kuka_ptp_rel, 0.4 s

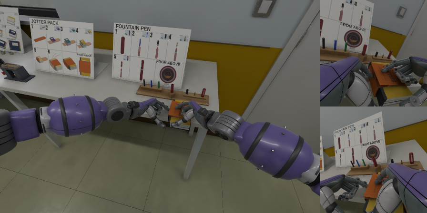R joints 70 33 -75 95 33 -27 91, 535 50 59, -1 77 -64, 100 1 0, 55, tips 15 -1 124, 15 94 125, 6 44 74, -10 40 66. L joints 70 52 -78 94 67 -13 60, 534 95 38, 1 -77 -64, -100 -1 0, 55, tips 15 1 125, 15 -95 126, 6 -44 75, -10 -40 67. Torso joints 480. Base. Head 14 46. Camera 139 19 512, 68 17 -72, 24 -97 0

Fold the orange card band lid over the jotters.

R: PTP_REL {A1 -0.62, A2 -0.45, A3 -0.20, A4 -1.43, A5 -0.22, A6 1.20, A7 -0.46}
R: GRIP(54.9)
R: SET_index({index_x -0.8, index_y 0.2, index_z 1.2})
L: PTP_REL {A1 0.19, A2 -0.05, A3 -0.24, A4 -0.17, A5 0.40, A6 0.13, A7 -0.30}
L: GRIP(54.8)
L: SET_index({index_x 1.4, index_y -0.7, index_z 0.4})
